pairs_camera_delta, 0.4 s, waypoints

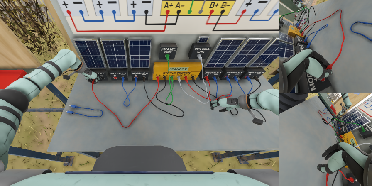R 409 85 606, 6 46 89, -91 -34 24, 26, tips 13 20 105, 18 58 105, 3 59 106. L -290 -68 721, -20 42 88, -98 -14 -16, 8, tips 12 -27 104, 17 -48 105, 3 -48 105. Base. Head 0 54. Camera 632, 0 -57 -82

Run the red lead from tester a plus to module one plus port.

R: position x=-1 y=+0 z=-1 rotation rx=+0.1 ry=+0.2 rz=-0.1 grip=-1 thumb thumb_x=+0 thumb_y=+1 thumb_z=+0 index index_x=+1 index_y=+0 index_z=+0 middle middle_x=+1 middle_y=+0 middle_z=+0 | L: position x=+0 y=-5 z=+3 rotation rx=-0.1 ry=-0.2 rz=-0.1 grip=-8 thumb thumb_x=+2 thumb_y=-18 thumb_z=-7 index index_x=+0 index_y=+12 index_z=-5 middle middle_x=+0 middle_y=+6 middle_z=-3 | base forward=+0 left=+0 turn_left=+0.0
